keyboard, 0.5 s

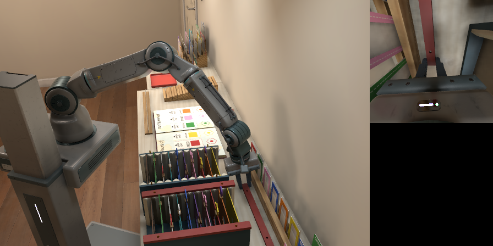R 170 832 929, 16 99 2, -98 16 -13, 21. Base. Camera 847, -3 52 85, 100 5 0

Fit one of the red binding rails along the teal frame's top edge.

> a3 r20 x21
